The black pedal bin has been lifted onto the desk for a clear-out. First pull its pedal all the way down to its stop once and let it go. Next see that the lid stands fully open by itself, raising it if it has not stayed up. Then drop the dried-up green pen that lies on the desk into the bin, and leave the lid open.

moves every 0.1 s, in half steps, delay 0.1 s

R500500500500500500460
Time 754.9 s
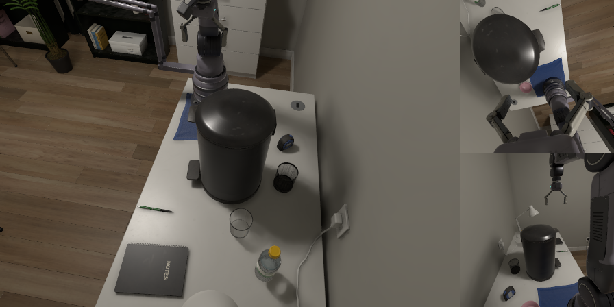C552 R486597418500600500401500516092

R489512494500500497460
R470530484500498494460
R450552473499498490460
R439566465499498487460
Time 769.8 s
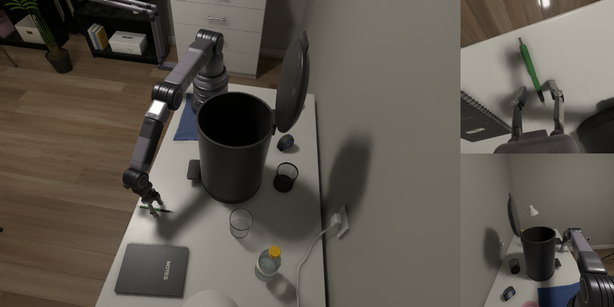C552 R442729360517598497517500599040

R500500500500500500467
hold
hold
hold
hold
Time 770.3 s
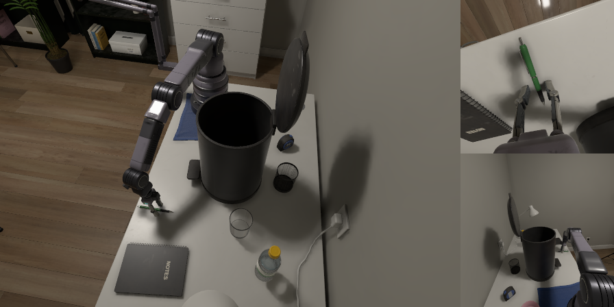C552 R442729360517598497517500599025

hold
hold
hold
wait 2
R500474500
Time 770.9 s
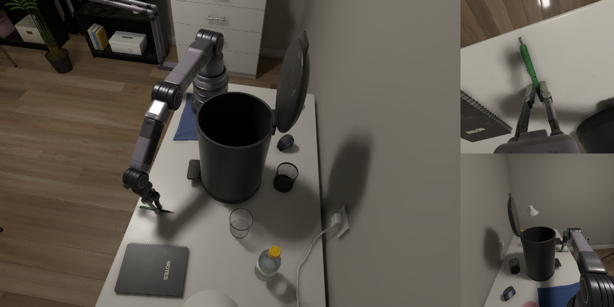C552 R442729360517598497517500599010

R500444500
R501416501
R506404503
R510394504
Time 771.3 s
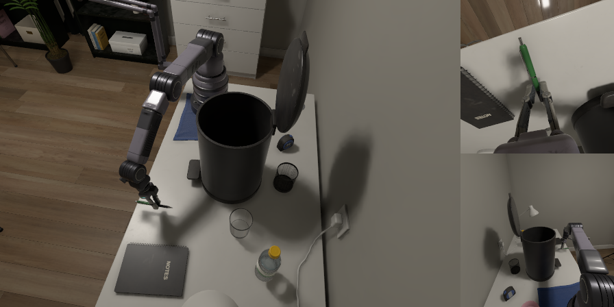C552 R442716360517598497517500599010

R514392506
R517392508
R521394510
R524396513
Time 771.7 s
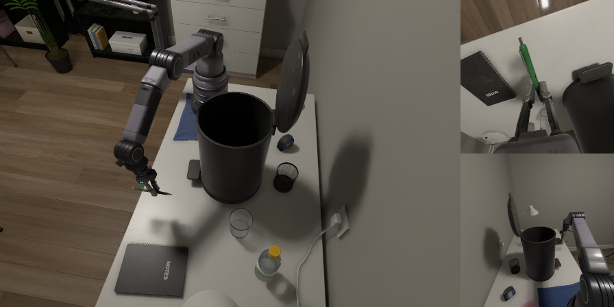C552 R445694362517599497517500599010

R527394513
R528396514
R528396514
R527396513
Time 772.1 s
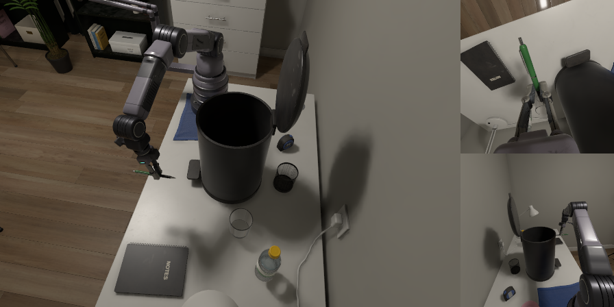C552 R451672365517599497517500599010

R527396513
R530396513
R533398516
R540402520
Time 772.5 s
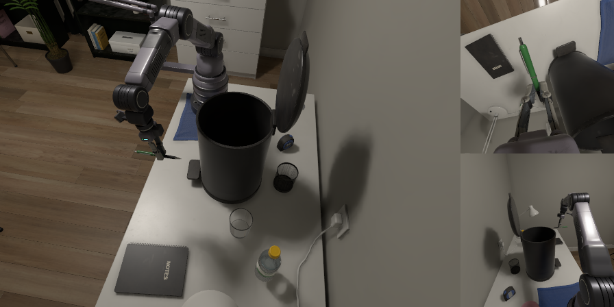C552 R457650368517599497517500599010

R550408527
R562420534
R572432538
R582448542
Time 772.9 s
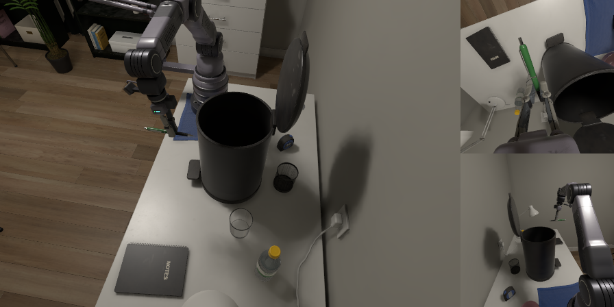C552 R468632374517599497517500599010

R589462547
R592478549
R593490551
R593498551
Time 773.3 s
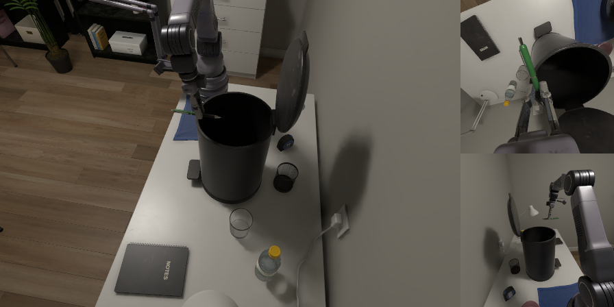C552 R486625384517599497517500599010

R593508551
R591526548
R581548544
R558570532
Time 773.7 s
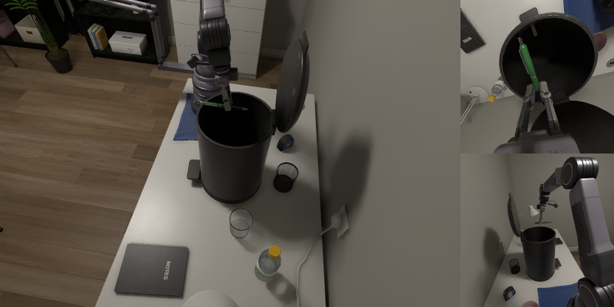C552 R505628395517599497517500599010

R538584521
R520578511
R507560504
R500534500
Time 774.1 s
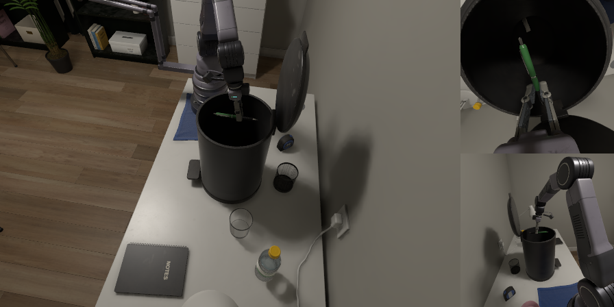C552 R512644399517599497517500599010

hold
hold
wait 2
R500500500500500500520
hold
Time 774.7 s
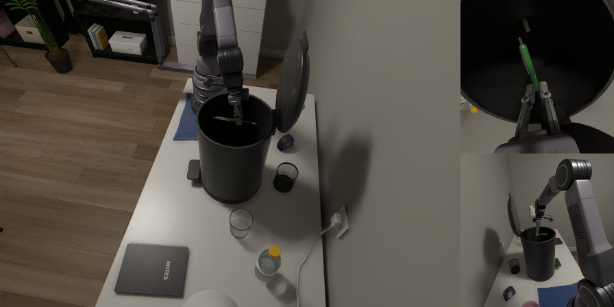C552 R512647398517598497517500599010

hold
hold
hold
hold
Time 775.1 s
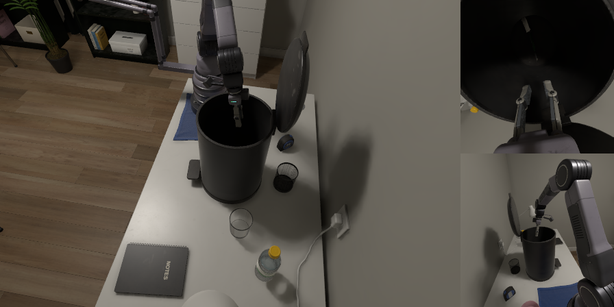C552 R512647399517598497517500599029

R500496500500500500540
R497476500500500500540
R492450500500500500540
R483428500500500500540
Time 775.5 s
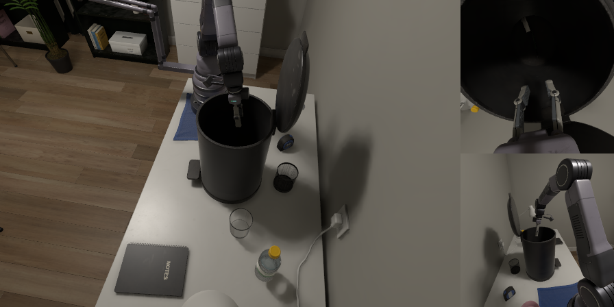C552 R512645399517598497517500599034

R475416500500500500540
R463410500500500500540
R453412501500500500534
R445420501
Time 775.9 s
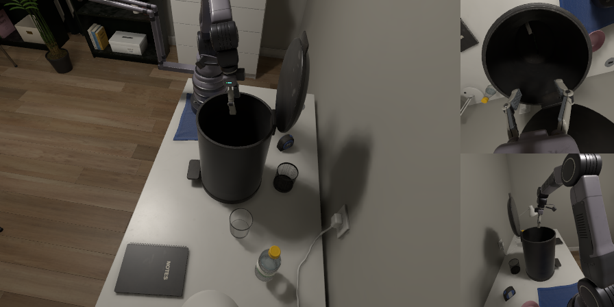C552 R507629399517598497517500599067

R445434501
R453450501
R465466501
R480484500
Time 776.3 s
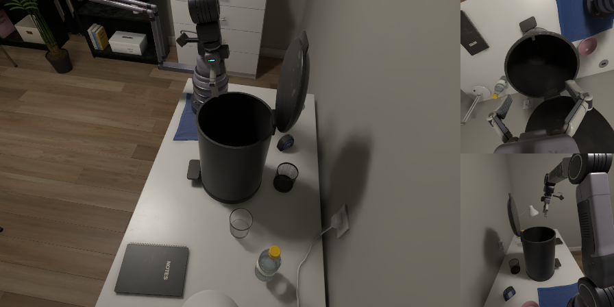C552 R496614399517598497517500599092

hold
hold
R500500500
hold
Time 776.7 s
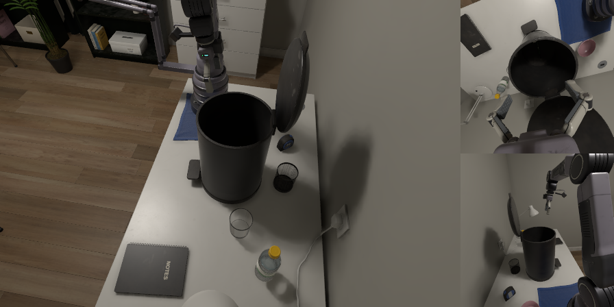C552 R494612399517598497517500599092

hold
hold
hold
hold
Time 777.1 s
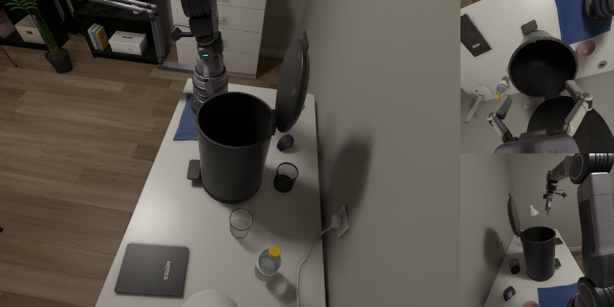C552 R494612399517598497517500599092

hold
hold
hold
hold
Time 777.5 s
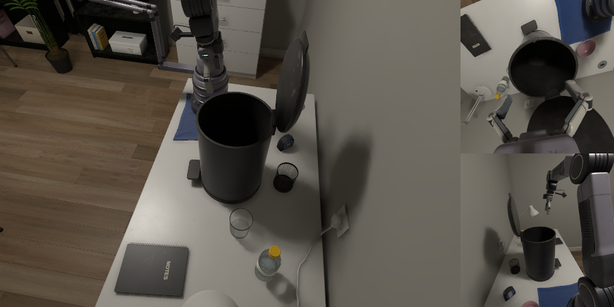C552 R494612399517598497517500599092

done
